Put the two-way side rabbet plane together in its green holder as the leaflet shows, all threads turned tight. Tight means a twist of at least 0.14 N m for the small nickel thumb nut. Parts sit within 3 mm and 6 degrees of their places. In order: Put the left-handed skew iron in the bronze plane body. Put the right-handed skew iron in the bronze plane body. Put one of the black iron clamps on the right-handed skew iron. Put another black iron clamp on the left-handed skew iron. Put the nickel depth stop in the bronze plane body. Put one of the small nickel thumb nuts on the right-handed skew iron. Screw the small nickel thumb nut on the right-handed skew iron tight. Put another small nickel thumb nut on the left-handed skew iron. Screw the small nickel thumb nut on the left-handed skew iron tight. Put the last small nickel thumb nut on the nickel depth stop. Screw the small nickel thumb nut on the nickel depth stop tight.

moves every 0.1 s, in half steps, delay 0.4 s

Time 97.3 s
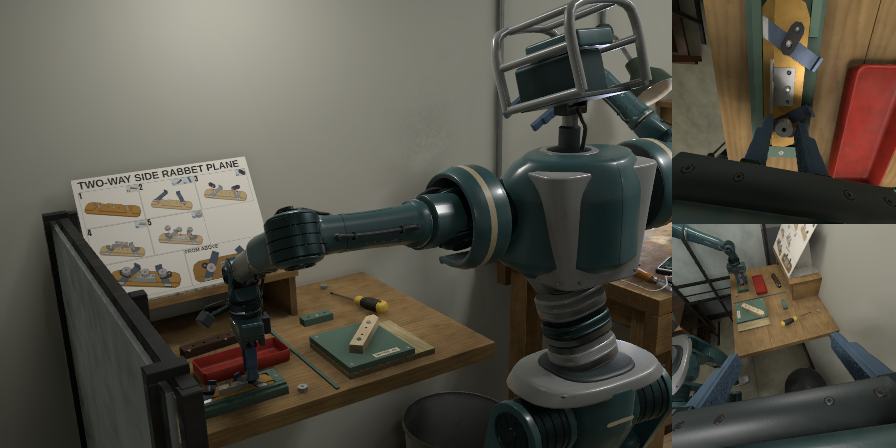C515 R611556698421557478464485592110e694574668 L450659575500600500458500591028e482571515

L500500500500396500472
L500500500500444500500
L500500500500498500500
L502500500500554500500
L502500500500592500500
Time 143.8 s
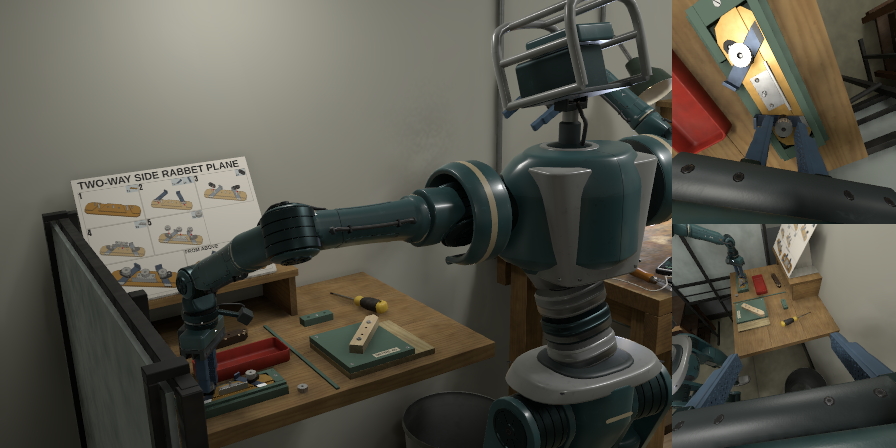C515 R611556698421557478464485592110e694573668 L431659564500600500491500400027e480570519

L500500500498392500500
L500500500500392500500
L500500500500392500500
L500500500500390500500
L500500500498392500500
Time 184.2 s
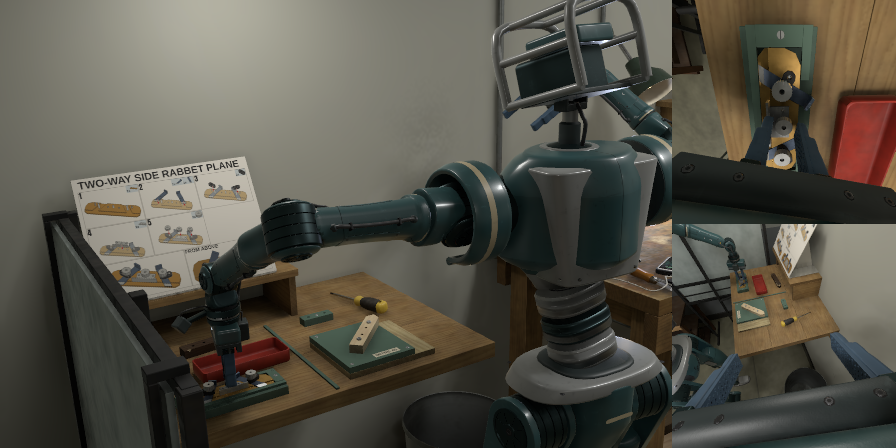C515 R611556698421557478464485592110e694573668 L440659570500600500464500593026e481568518

L500500500500608500500e501510494
L500500500500608500500
L500500502500610500500
L500500500500610500500
L500500502502610500500
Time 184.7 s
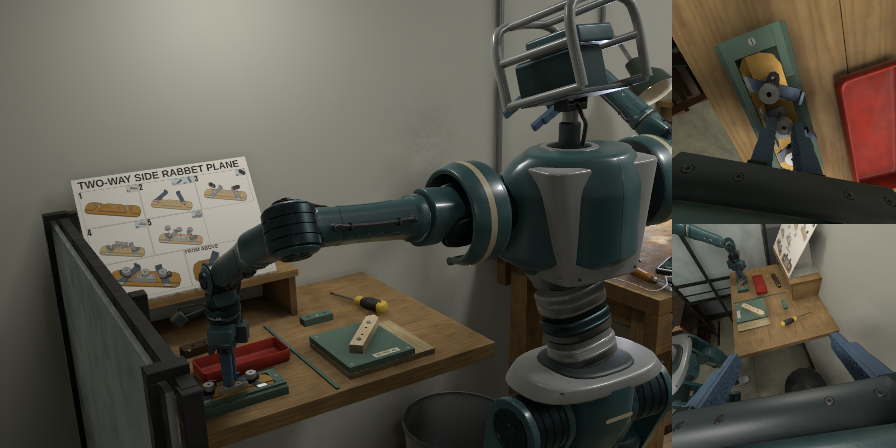C515 R611556698421557478464485592110e694573668 L440659570500600500513500599019e481568518

L500500502502610498500
L502500502502610498500
L502500502502610500500
L502500502502608500500
L502500502500610498500
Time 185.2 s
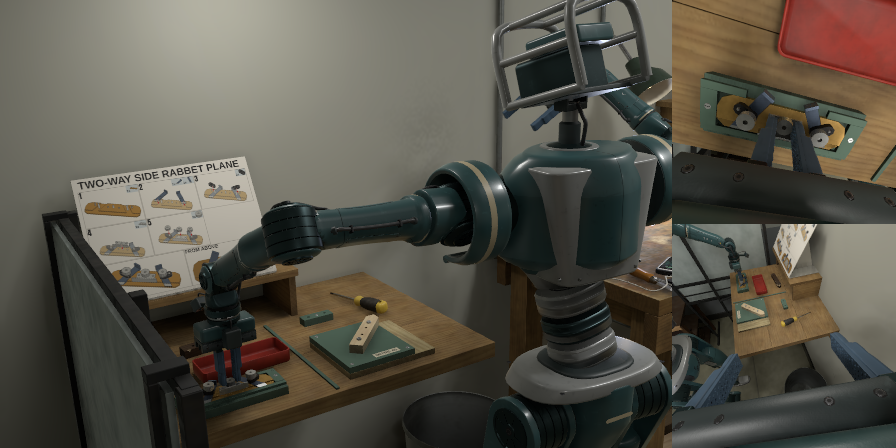C515 R611556698421557478464485592110e694573668 L440659570500600500590500543019e481569518

L502500500500612498500
L502500500500612498500
L502500500500612500500
L500500500500612500500
L500500498500604500500
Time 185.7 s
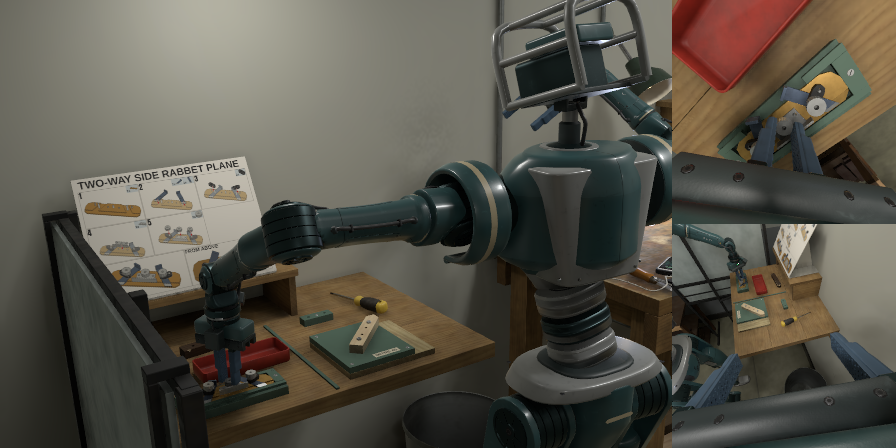C515 R611556698421557478464485592110e694573668 L440659570500600500585500448019e481569518

L500500500500568498500
hold
L500500500500506500500
hold
hold
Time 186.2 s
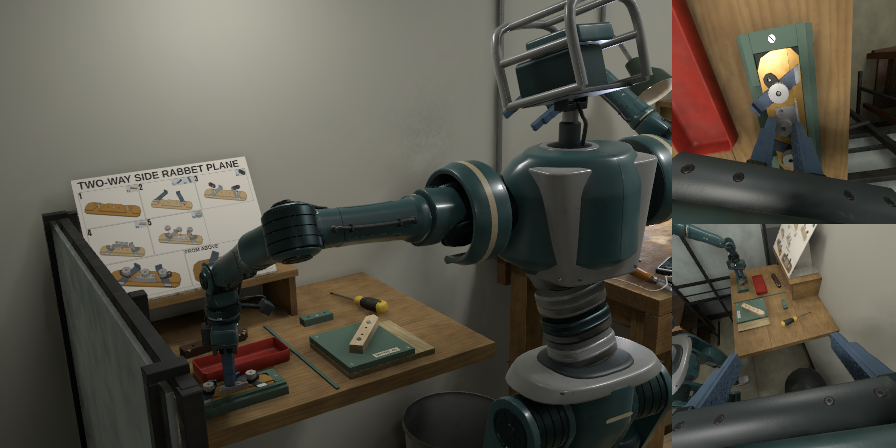C515 R611556698421557478464485592110e694573668 L440659570500600500503500400020e481569518

L498500500500500500510
hold
hold
hold
hold
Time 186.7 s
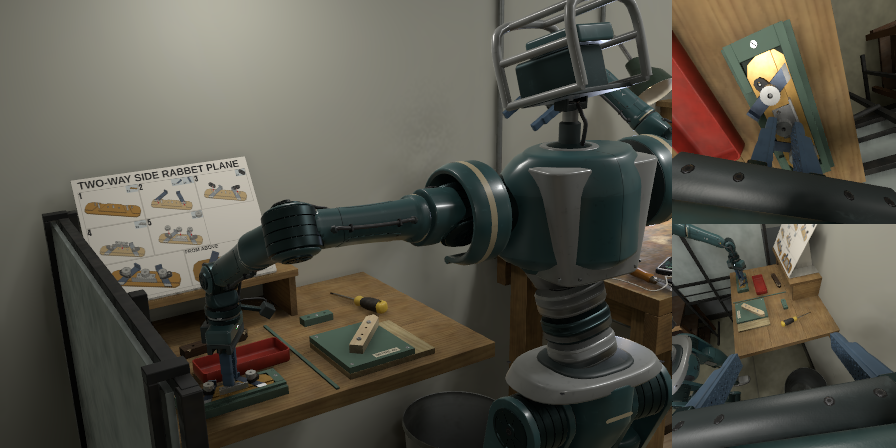C515 R611556698421557478464485592110e694573668 L441659570500600500492500400019e481569518

hold
L502482500500496500500
L502464500502490502531
L502462498505476505500
L503474495507460507500
L503482495514442510500e520474474
L505488495518430511500e523472471
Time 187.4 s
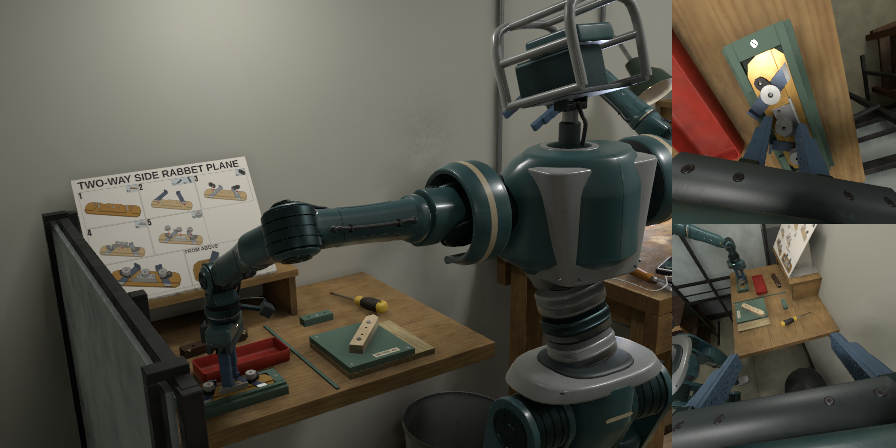C515 R611556698421557478464485592110e694573668 L440658570500600500493500400029e481569518

L507488495522424508500e525470471
L507488493525422505500
L507488493527422505500
L509490492527424503500
L507488495531424500500
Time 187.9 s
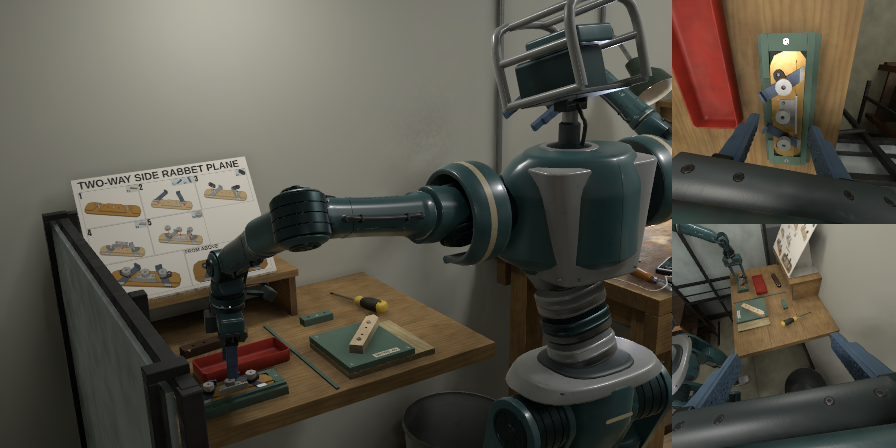C515 R611556698421557478464485592110e694573668 L441651569491599508533511406060e486561512

L507488493534424498500
L507488493536426495500e526484477
L507486495537430493500
L505486495539430493500
L507486493541430490500
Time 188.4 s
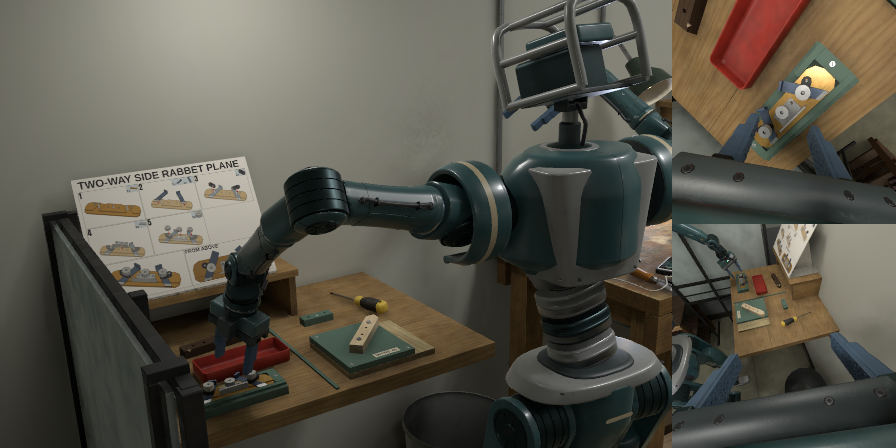C515 R611556698421557478464485592110e694573668 L443648567476595522584531455060e492553506

L507486495545432488500
L507486495546436485500
L505488495544440486500
L505488493540448486500
L504492497525468491500
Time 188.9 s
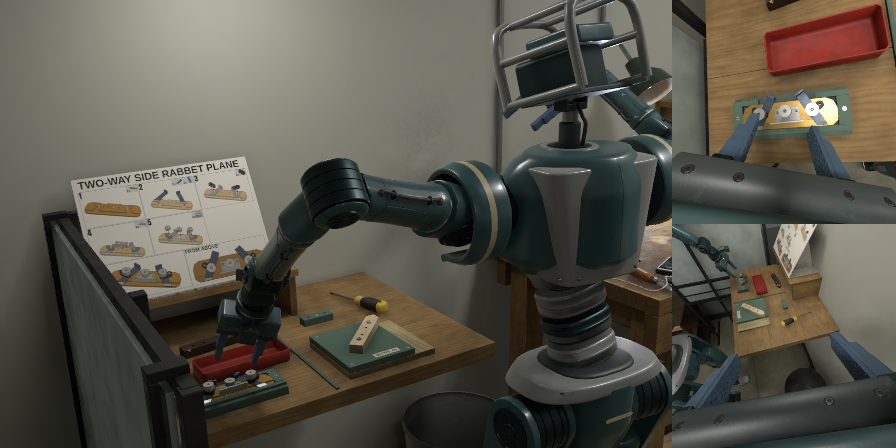C515 R611556698421557478464485592110e694573668 L445644565463586534592529528060e500550499

L502498498
hold
hold
hold
hold
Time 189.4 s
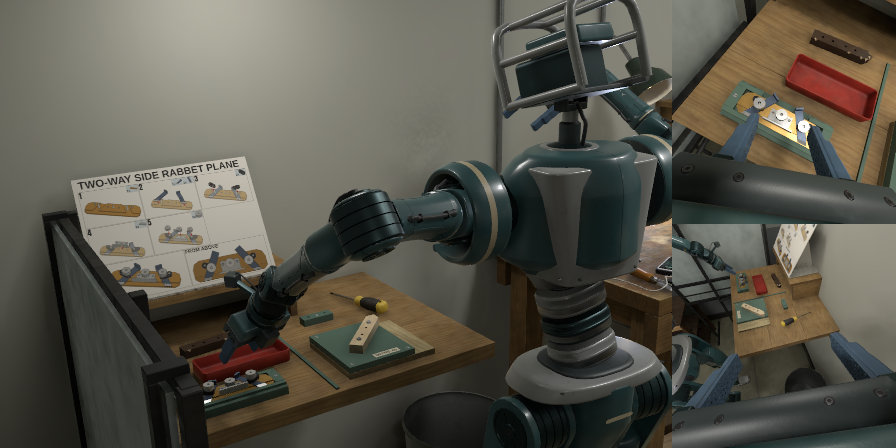C515 R611556698421557478464485592110e694573668 L447641564453577544569500573060e510559488

hold
hold
hold
hold
hold
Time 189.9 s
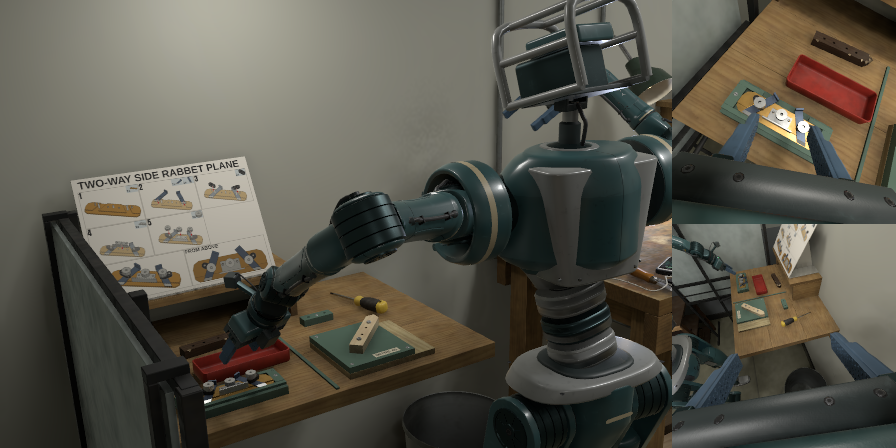C515 R611556698421557478464485592110e694573668 L447642564453577544568500573060e510560488

hold
hold
hold
hold
hold
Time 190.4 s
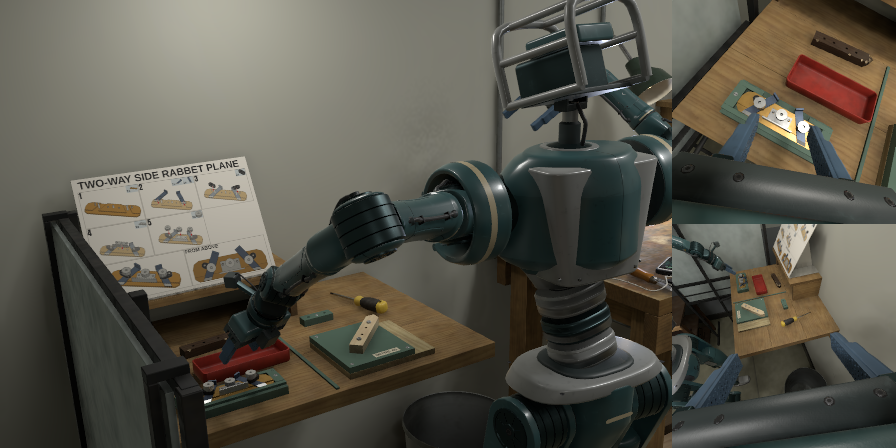C515 R611556698421557478464485592110e694573668 L447642564453577544568500573060e510560488

done
